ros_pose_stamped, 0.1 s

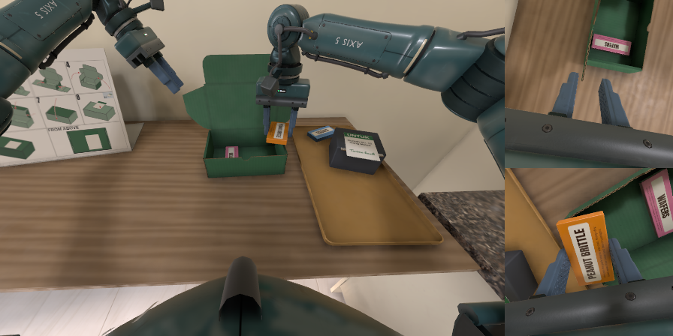R 509 -89 1020, -2 -1 -100, 25 97 -1, 49. L 597 170 1107, 1 -51 -86, -100 -1 0, 28. Base. Camera 112 -4 1261, 73 -3 -68, -5 -100 0
right_pose: {position: {x: 0.5094, y: -0.0894, z: 1.0205}, orientation: {x: -0.126, y: -0.992, z: 0.006, w: 0.007}}
right_gripper: {position: 0.0491}
left_pose: {position: {x: 0.5971, y: 0.1696, z: 1.1073}, orientation: {x: 0.685, y: -0.679, z: 0.189, w: 0.185}}
left_gripper: {position: 0.0276}
base: {forward: 0.0000, left: 0.0000, turn_left: 0.000}

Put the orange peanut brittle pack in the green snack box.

right_pose: {position: {x: 0.5244, y: -0.0651, z: 1.0180}, orientation: {x: -0.050, y: -0.999, z: 0.006, w: 0.002}}
right_gripper: {position: 0.0465}
left_pose: {position: {x: 0.5971, y: 0.1697, z: 1.1069}, orientation: {x: 0.685, y: -0.679, z: 0.189, w: 0.185}}
base: {forward: 0.0001, left: 0.0000, turn_left: 0.000}
